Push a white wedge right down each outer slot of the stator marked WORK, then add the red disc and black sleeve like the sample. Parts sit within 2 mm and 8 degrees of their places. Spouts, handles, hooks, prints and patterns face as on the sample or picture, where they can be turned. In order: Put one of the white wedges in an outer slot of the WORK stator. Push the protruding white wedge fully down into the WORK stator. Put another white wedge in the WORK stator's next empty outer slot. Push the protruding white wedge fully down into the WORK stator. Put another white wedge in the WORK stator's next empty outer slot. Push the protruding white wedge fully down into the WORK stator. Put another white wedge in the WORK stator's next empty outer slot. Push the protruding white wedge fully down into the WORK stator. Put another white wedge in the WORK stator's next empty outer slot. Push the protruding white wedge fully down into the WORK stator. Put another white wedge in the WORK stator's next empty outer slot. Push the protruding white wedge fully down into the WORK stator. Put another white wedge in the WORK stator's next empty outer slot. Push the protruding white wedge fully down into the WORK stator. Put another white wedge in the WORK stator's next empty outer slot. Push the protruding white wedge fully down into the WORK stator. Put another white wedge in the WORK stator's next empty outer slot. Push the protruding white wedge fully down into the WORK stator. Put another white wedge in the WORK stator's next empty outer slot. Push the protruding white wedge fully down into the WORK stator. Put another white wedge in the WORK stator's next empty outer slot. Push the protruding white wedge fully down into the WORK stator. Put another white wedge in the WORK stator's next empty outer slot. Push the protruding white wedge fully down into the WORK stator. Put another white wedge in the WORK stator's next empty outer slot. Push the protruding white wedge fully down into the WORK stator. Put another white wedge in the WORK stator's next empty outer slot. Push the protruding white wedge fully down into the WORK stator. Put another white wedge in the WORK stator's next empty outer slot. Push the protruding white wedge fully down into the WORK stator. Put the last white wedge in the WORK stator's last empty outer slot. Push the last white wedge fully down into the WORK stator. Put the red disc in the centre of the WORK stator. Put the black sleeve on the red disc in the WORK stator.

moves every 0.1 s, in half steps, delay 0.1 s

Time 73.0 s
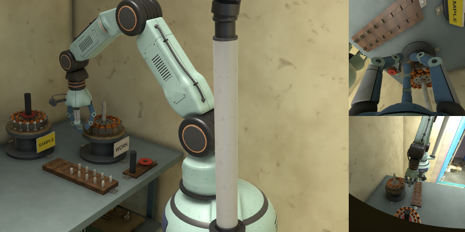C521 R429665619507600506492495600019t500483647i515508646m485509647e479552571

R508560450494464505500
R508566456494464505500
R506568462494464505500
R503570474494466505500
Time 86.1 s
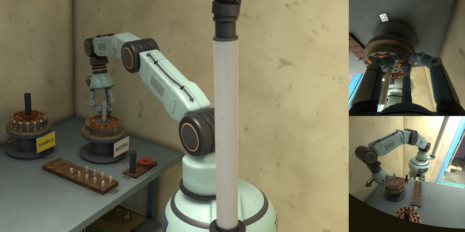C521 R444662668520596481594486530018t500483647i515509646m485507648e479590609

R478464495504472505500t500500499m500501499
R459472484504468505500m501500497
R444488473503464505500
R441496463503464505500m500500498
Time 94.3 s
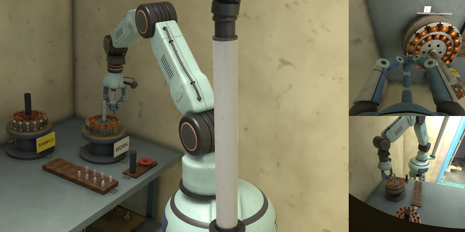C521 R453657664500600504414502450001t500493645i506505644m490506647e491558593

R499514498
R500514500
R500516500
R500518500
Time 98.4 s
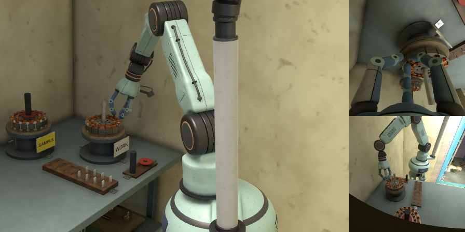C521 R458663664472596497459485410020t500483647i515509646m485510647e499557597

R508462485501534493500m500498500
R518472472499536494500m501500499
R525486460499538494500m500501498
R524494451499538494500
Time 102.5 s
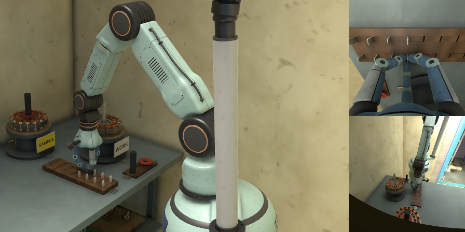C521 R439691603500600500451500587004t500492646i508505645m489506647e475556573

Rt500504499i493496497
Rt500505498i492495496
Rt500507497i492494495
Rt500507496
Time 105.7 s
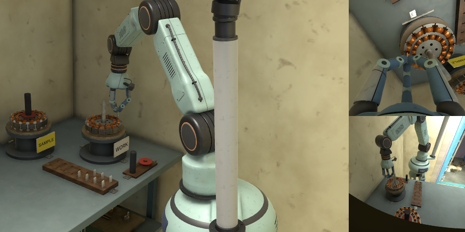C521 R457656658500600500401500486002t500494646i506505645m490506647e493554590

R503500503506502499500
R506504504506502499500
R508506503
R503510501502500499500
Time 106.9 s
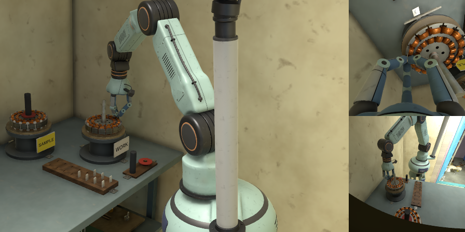C521 R458661659501600504401501487001t500494645i506505644m490506647e492555591

R500504500i496493498
Rt500499501i497492498
Rt500501500i497490497
Rt500503499i496489496
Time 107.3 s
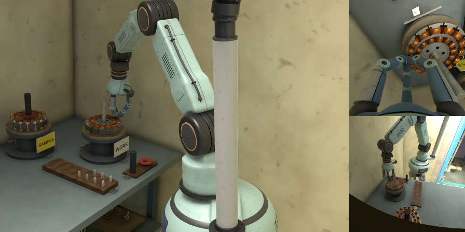C521 R457661659501600504401501487002t500491647i506504645m490506647e492555591

Rt500505498i495490495
Rt500505498i495494496
R502502499501498502500t500502499i499498499
R502500499501494502500t500499500i501501500m499501500
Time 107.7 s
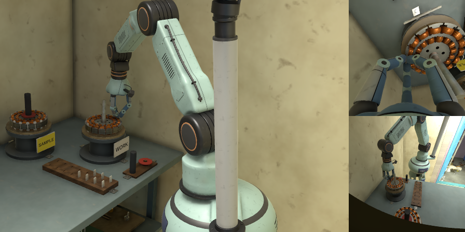C521 R457661659501600504401501487002t500491647i505503644m490506647e492555591

R503492501503482505500t500496500i503502500m497502500
R504482500505470511500t500494500i505502500m495503500
R507476497506466513500t500491499i509504501
R512478497506466513500t500494499
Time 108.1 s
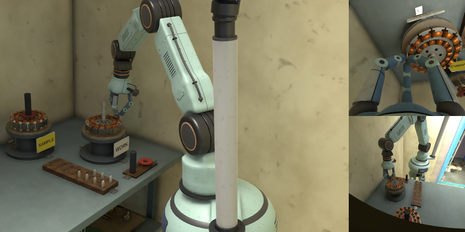C521 R458658659493599507405495468012t500485647i510506645m486508646e495551588

R514482496506464513500i505502501
R515486495506464513500i502501501
R517494494508464512500
R515500495507466510500
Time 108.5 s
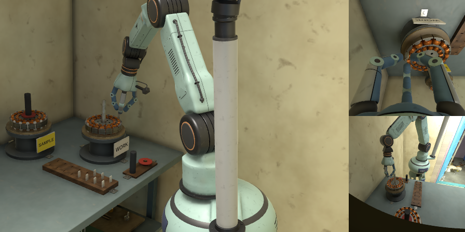C521 R461655658482598508416489446019t500482646i515509646m485509647e499548586

R510504498505468511500
R506506499504474509500
R503508501503484505500
R500510500
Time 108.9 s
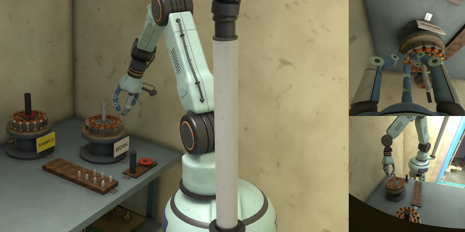C521 R462656657474596507430487429020t500482646i515509647m485509647e502547585

R500514500
R500516500
R502518499
R502524499
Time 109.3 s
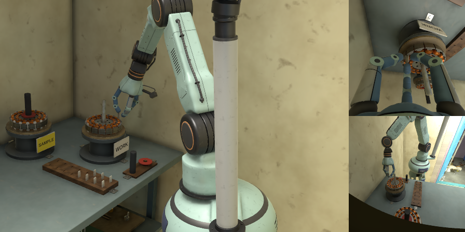C521 R462658658473596508431486428020t500482646i515509647m485509646e502547586

R502528499
R500530500m502499501
R500530500
R499530498m502498501
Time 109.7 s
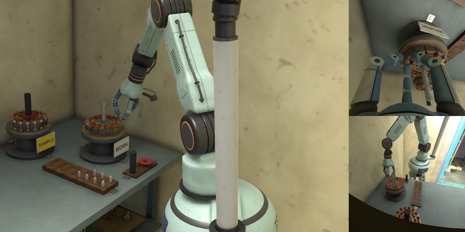C521 R462661657473596508431486428020t500482646i515509647m484510646e502548588

R500528500
R502526499m501498501
R502528499m501497502
hold
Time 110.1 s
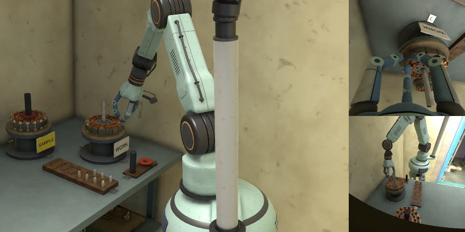C521 R462663657472596508432486428020t500482646i515509646m484511645e501549589

hold
R502506499497512493500m501496503
R501486497496524491500m501495503
R502472490497528493500m502495501
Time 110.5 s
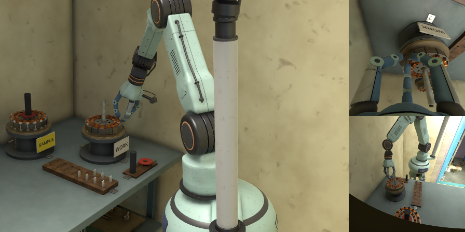C521 R463662657474596509427486433020t500482646i515509646m484510648e501549588

R505462478497530495500m501498499
R505472458497532495500m500502498
R501488445497534495500
R496496440497536495500
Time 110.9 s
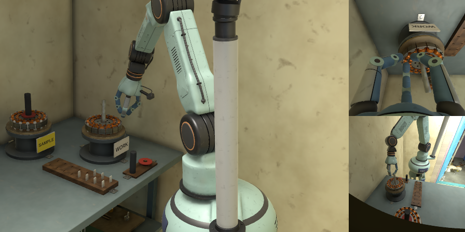C521 R464656649481597513412488455019t500482646i515509646m486508647e502543578

R488498437495536494500
R480498439496536495500
R473498442496536495500
R469500444494538496500
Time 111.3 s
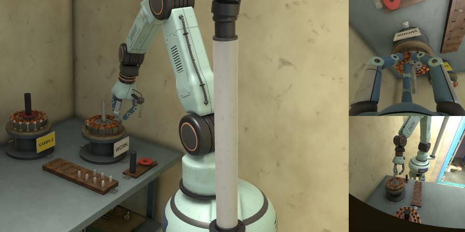C521 R461656638487598515403490477019t500482646i515509646m485509646e501540571

R467504447494536496500
R466508445494536496500
R467512447495536498500
R465516448495538498500
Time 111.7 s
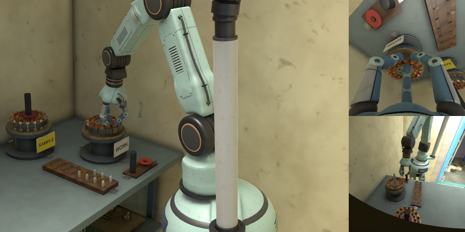C521 R453657624494599514401493508019t500482646i515509646m485509646e497539565

R466520450495538498500
R469526453493536499500
R472532454494536501500
R471534456494536501500
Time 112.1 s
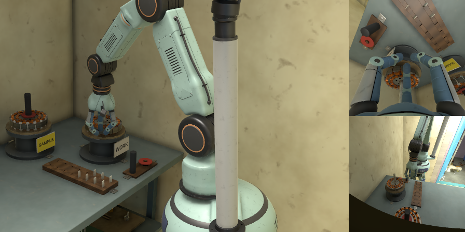C521 R447662615498599511405495532019t500482646i515509646m485509646e493540564

R471536456494536501500
R473538455494536501500
R473538455494536501500
R474536457494536501500
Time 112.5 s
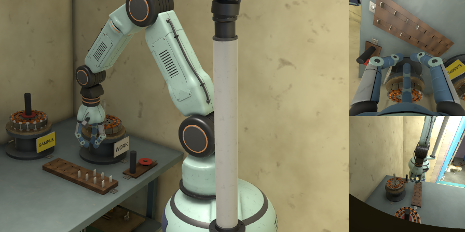C521 R440671604501600506420497560019t500482646i515509646m485509646e485545564

R474538459494536501500
R477544464495534503500
R479548470495534503500
R486554480495536503500
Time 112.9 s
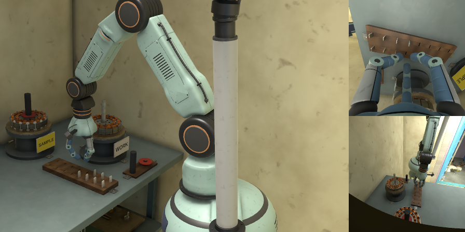C521 R435679596501600503436499577019t500482646i515509646m485509646e480548564

R493554490496532502500
R498548496499518503500
R500534500499506503500
R502518499
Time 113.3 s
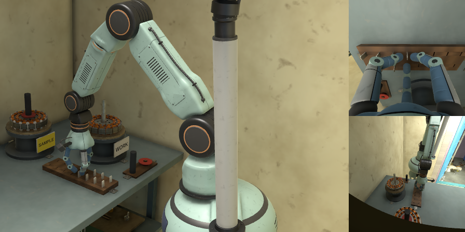C521 R433690594500600500451500587019t500482646i515509646m485509646e473555567

hold
R500500500
hold
Rt500505501i496498500m504498500
Ri495497499
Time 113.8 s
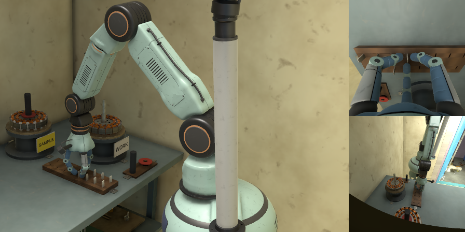C521 R433691594500600500452500588019t500482646i515509646m485509646e472556568

Rt500505501i494497499m504498500
Rt500508499i494496498m503498500
Rt500507498i494496498
Ri494496497
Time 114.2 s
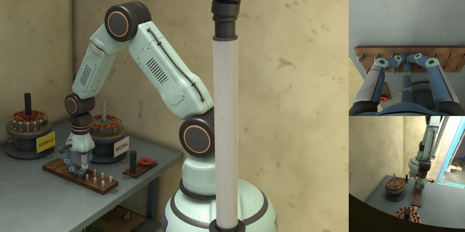C521 R433691594500600500452500588004t500491647i508505645m489506647e472556568

Rt500504498i494496497
Rt500506498i493496497
Rt500508497i494495497
Rt500509497i494494497
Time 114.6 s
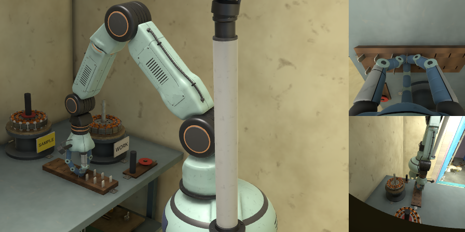C521 R433691594500600500452500587002t500493646i506505645m490506647e472556568

Rt500509496i493493495
Ri494491495
hold
R500496500
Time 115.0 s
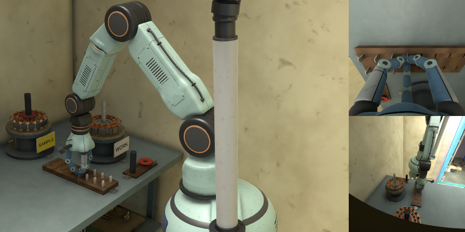C521 R433691594500600500452500587001t500494647i506505645m490506647e472556568

R500480500
R501460502500496500500
R503434505500488500500
R508416512500478500500
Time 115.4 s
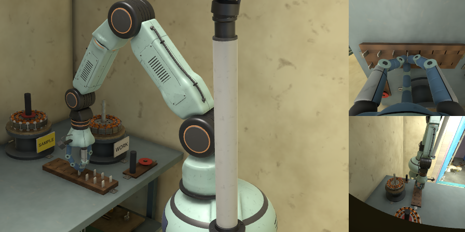C521 R434685595500600500449500586001t500494647i506505645m490506647e475553567

R520414533500472500500
R533424553499472498500
R543434568499472498500
R546444576500472500500
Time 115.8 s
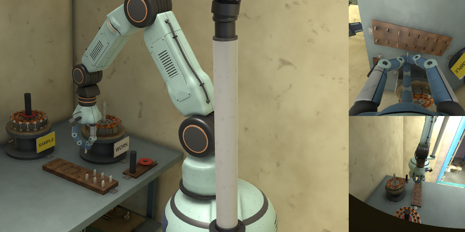C521 R439667603500600500433500575001t500494647i506505645m490506647e486544564

R549448581500470500500
R551456582502470499500
R552466584502472499500
R553476586499472498500
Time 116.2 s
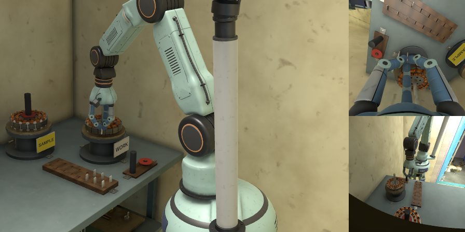C521 R450657620499600500418499558001t500494647i506505645m490506647e494541567

R552488588499470498500
R547496593502470499500
R528504593502474499500
R506508590502476499500
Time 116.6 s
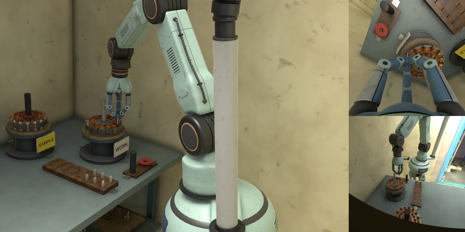C521 R461654643500600499407500537001t500494647i506505645m490506647e496546579

R492510568502480499500
R488508541502486499500
R491504518
hold
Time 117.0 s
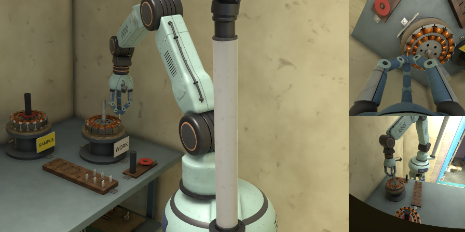C521 R460656653501600499404501526001t500494647i506505645m490506647e495551586

hold
hold
R503500501504500500500
R507500501507500497500
R508502498507500497500
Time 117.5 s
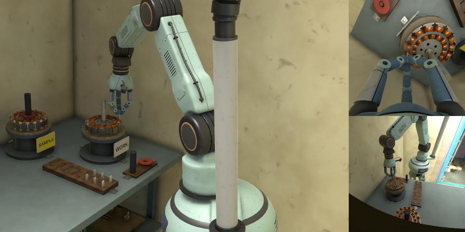C521 R459656653500600501404500527001t500494647i506505645m490506647e494551586

R506508499505500497500
R503510501
R498512501
R497512499
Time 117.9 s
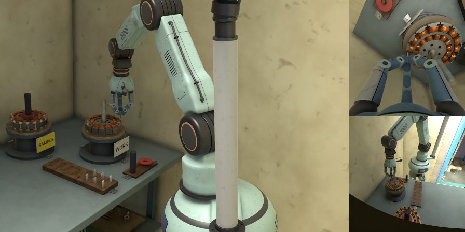C521 R461657654503600505404501527001t500494647i506505645m490506647e494550585

R499512498
R500514500
R500516500
R500518500
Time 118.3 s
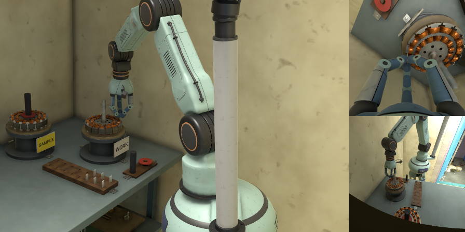C521 R461660653503600505404501527001t500494647i506505645m490506647e494551586

R500520500t500500499i495495497
R501512502t500500498i493492495
R501506502t500499498i494491495
Rt500501498i495489494
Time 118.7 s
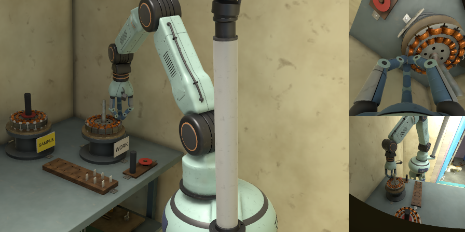C521 R461662653502600505404501527002t500493646i505505645m490506647e493552587

Rt500504498i495489494
R502502499t500507498
hold
Rt500502500i498499499
R502500499502498499500t500500499i499499500
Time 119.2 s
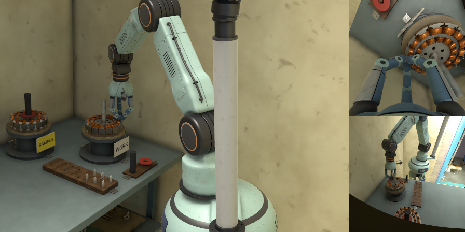C521 R460662653502600505404501527002t500491646i505503644m490506647e493552587

R502498499503494501500t500498499i501500500m499501500
R502490499504482505500t500496500i503500500m497502500
R504480498508472507500t500495500i505501500m495503500
R506476495509466509500t500494500i507503501
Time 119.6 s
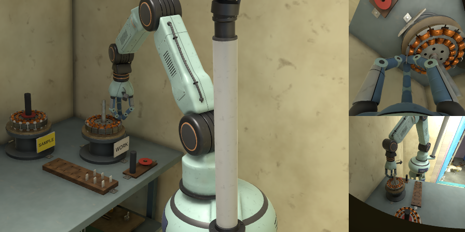C521 R461660653500600508402498517006t500489646i507505644m489507647e495549584

R507478492509464509500t500495500i508504501
R512482492510464508500i505503502
R513488490510464508500
R513494490509464509500t500499501
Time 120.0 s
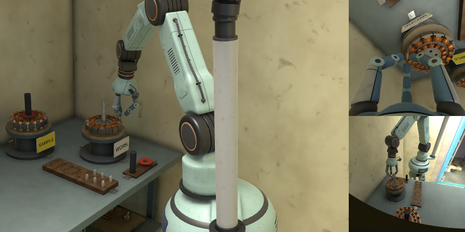C521 R462656652490599514401492490018t500483646i515508646m485509647e500544579

R511498490509464509500
R510502493509468509500
R506504495508474507500
R502508499503484503500
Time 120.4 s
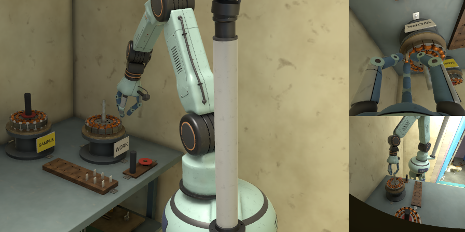C521 R464656650481597517406487467019t500482647i515509646m485509647e502542577

R500512500
R500516500
R500516500
R500518500
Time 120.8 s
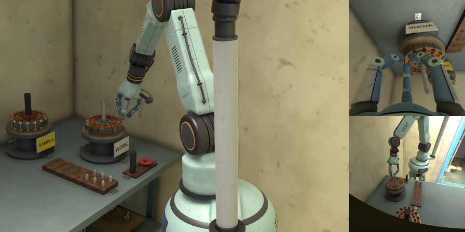C521 R464658650478596517409486460019t500482647i515509646m485509646e502542578

R500524500
R500530500
R501534497m499500502
R501532497m500500502
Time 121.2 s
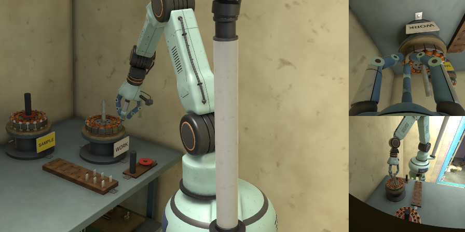C521 R464660650478596518409486460020t500482647i515509646m484509645e502543579

R501530497m500500503
R502530499m500499503
R500530500
hold
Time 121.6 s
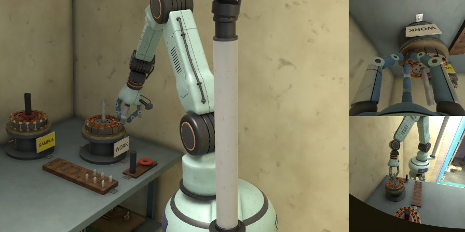C521 R464663650477596518409486460019t500482647i515509646m485510646e501544580

hold
hold
R502504499495512494500m499498503
R503484497492524493500
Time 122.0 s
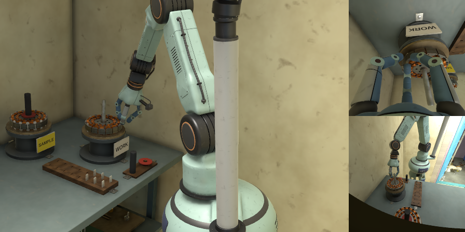C521 R464663650477595518409485460019t500482647i515508646m485510645e501544580

R499470494495526494500m499497502
R496464482496526495500m500499499
R490474460496530495500m501500498
R485488443493534494500m501501498
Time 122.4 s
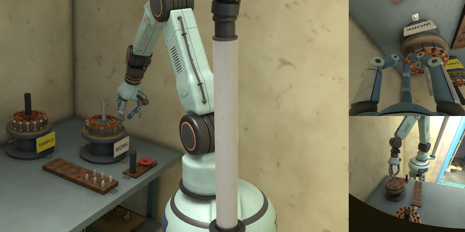C521 R464657647484597518402488481019t500482647i515508646m484508648e502541573

R478494438493536494500
R477498436494536496500
R474502435494538496500
R475508437492538497500
